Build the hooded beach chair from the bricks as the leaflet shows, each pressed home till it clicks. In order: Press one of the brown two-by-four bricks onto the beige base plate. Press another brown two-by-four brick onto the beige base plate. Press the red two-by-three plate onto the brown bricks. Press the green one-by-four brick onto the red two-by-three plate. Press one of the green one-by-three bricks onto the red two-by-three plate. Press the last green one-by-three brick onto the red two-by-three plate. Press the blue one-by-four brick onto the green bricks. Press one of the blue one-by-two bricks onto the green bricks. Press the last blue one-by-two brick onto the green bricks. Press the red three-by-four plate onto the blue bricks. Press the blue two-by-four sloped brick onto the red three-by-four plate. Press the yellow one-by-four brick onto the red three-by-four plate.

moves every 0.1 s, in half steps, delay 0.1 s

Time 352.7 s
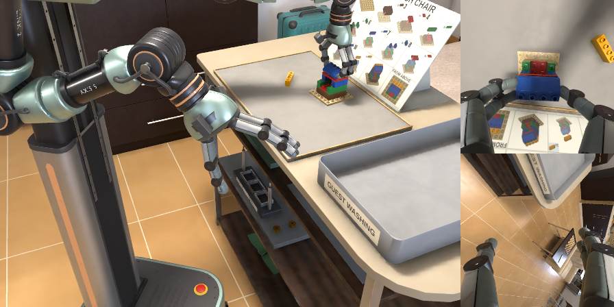C536 R505618400561577483577437488126t500425646i512574647m488574647e397600428 L571656563500600500455500589058t500539639i512464639m488464639e492588565

L497498500
L497498500
hold
hold
L497500500t500485497i500508499m500508499
L497504500t500478494i500514497m500514497
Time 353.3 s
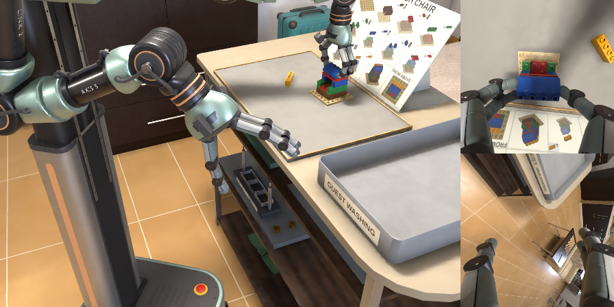C536 R505618400561577483577437488126t500425646i512574647m488574647e397600428 L571656562500600500455500589059t500540639i512464639m488464639e492588565

L497508500
L497514500t500478493i500515496m500515496
L497520500
L497524500
L496528498
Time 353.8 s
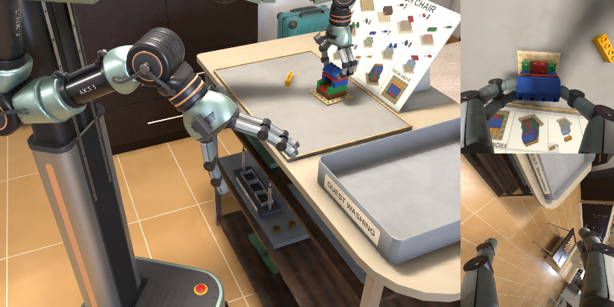C536 R504618400561577483577437488126t500425646i512574647m488574647e397600428 L571657563501600500455500589057t500539638i512464637m488464638e492588565

L496532498t500478492
L497536500
L497538500
hold
L499528498
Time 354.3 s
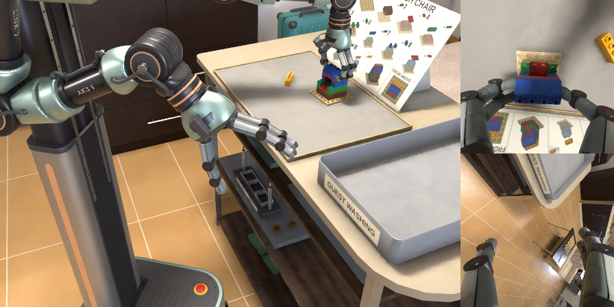C536 R504618399561577483576437488126t500425646i512574647m488574647e397600428 L571659563501600501455500589057t500539636i512464637m488464637e493588564

L499500498
L497476500
L497476500
hold
hold
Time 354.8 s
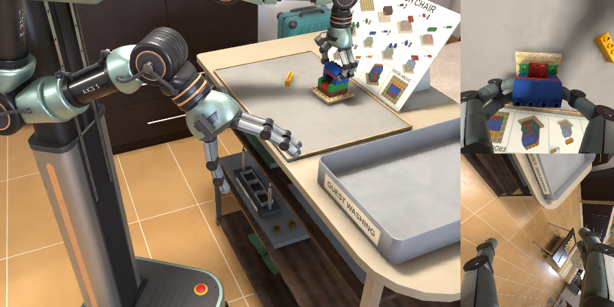C536 R505618400561577483577437488126t500425646i512574647m488574647e397600428 L571658562500600500455500589058t500538637i512463638m488463638e492588565

hold
L497496500
hold
hold
hold
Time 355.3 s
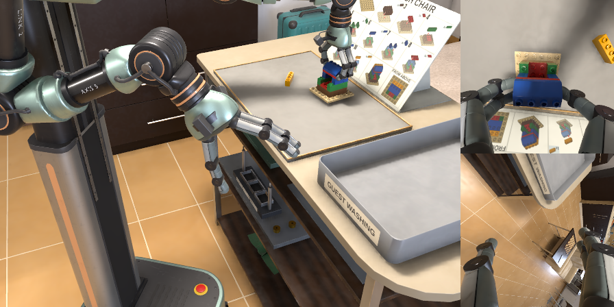C536 R505618400561577483577437488126t500425646i512574647m488574647e397600428 L571657563500600500455500589058t500538637i512463638m488463638e492588565

L497500500
L497504500
L499506498
L499508498
hold
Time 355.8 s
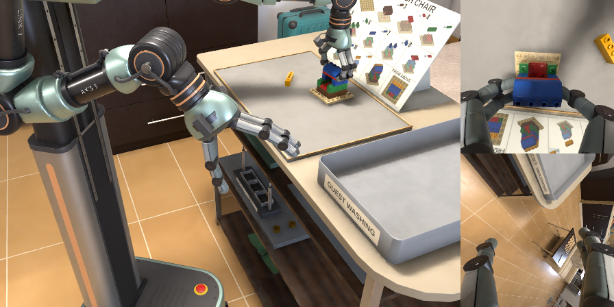C536 R505618400561577483577437488126t500425646i512574647m488574647e397600428 L571659563500600500455500590058t500538637i512463638m488463638e492588564

L497502500
hold
hold
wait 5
L496500501t500489498i500508499m500508499
Lt500499500i500501500m500501500
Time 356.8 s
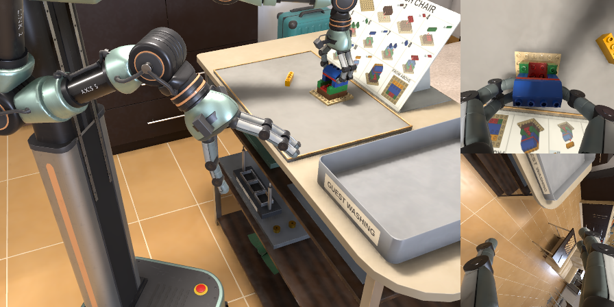C536 R505618400561577483577437488126t500425646i512574647m488574647e397600428 L571660562500600500455500590058t500538637i512463638m488463638e492588564

Lt500501502i500499502m500499502
Lt500502504i500498504m500498504
Lt500503506i500501505m500498506
Lt500506507i500497506m500494507
Lt500506505i500495506m500493505
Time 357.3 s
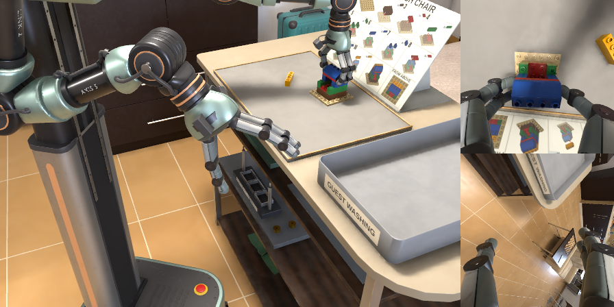C536 R505618400561577483577437488126t500425646i512574647m488574647e397600428 L571660563500600500455500589065t500542642i512460643m488459643e492588564

Lt500504502i500492504m500495502
L499496498t500503500i500495501
Li500498500
L499492498
L497482500
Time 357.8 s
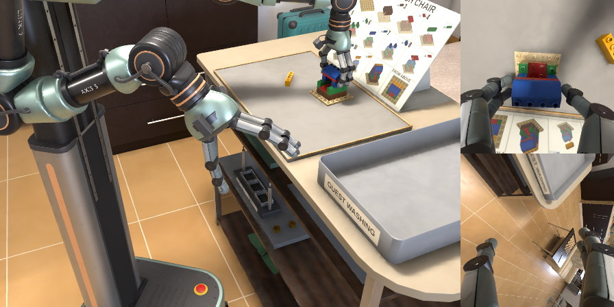C536 R505618400561577483577437488126t500425646i512574647m488574647e397600428 L571660563500600500455500589078t500548645i512453647m488453647e492588564

L497470500
L497460500
L499454498
L499452498
L497462500
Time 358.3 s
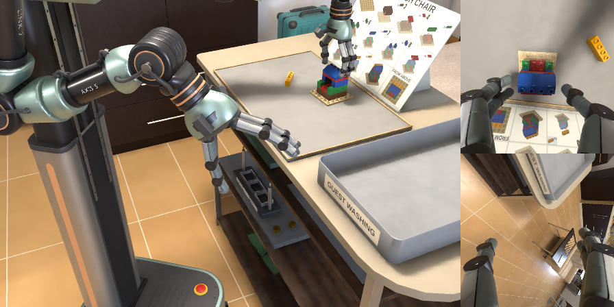C536 R505618400561577483577437488126t500425646i512574647m488574647e397600428 L571651563500600500455500590078t500548645i512453647m488453647e491588567

L497482500
hold
L499498498
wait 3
L499496498
hold
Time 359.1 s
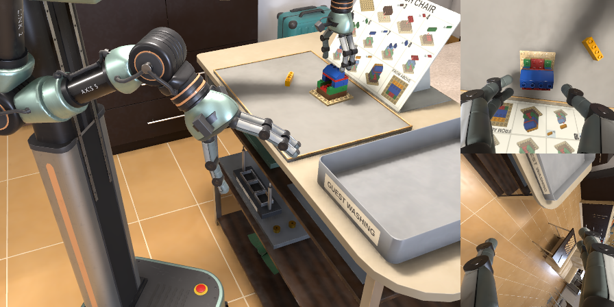C536 R505618400561577483577437488126t500425646i512574647m488574647e397600428 L571647563500600500455500589078t500548645i512453647m488453647e491587568

hold
hold
L486498508500508500500t500495497i500504498m500505497
L471498521500518500500
L449500542500528500500i500505496
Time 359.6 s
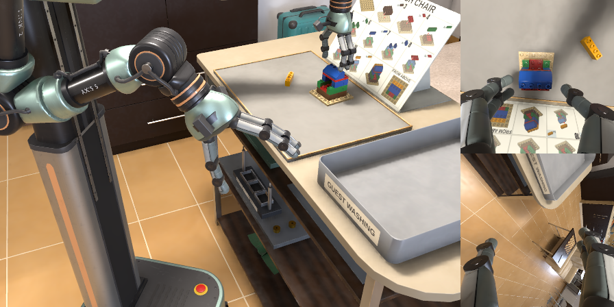C536 R505618400561577483577437488126t500425646i512574647m488574647e397600428 L569647564500600500459500591073t500546644i512455646m488456645e491587569

L432504556500534500500t500495499i500502501m500504499
L420516567500536500500t500499500i500501499m500500499
L419528568500538500500
L432540556498538501500i500501498m500499500
L445552544498536501500
